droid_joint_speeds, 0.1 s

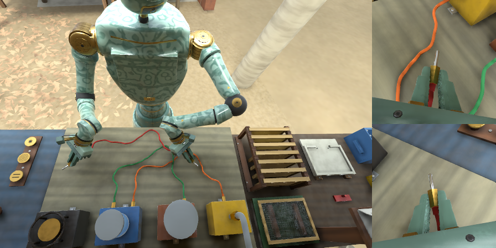R joints 16 19 -17 118 24 -126 -77, 479 -334 873, 46 -52 -72, -74 -67 1, 13. L joints 84 30 -108 112 84 -130 0, 485 203 878, 50 49 -71, 69 -72 -1, 13. Torso joints 320. Base. Camera 764 70 1690, -50 13 -86, 7 99 11

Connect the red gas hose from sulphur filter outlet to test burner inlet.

[0.19, 0.41, -0.15, -0.11, 0.34, 0.61, -0.50, 1.00, -0.01, -0.07, 0.15, -0.17, -0.56, 0.57, -0.90, 1.00, 0.000, 0.000, 0.000, 0.00]
